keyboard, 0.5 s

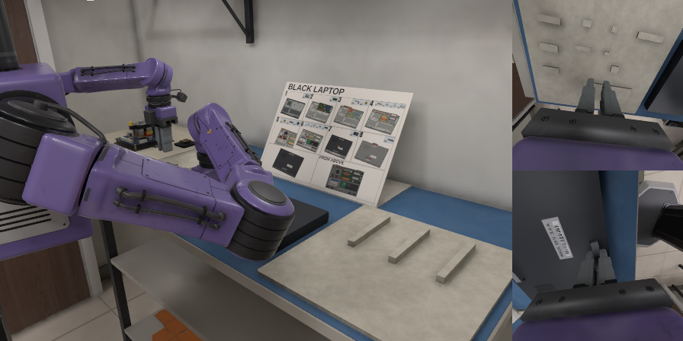R -102 403 810, 1 100 1, -72 2 -70, 11. L -282 329 1121, 0 100 1, 69 0 -72, 16. Base. Camera 445, -2 35 94, 100 4 0

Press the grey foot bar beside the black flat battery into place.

R> r15 x4
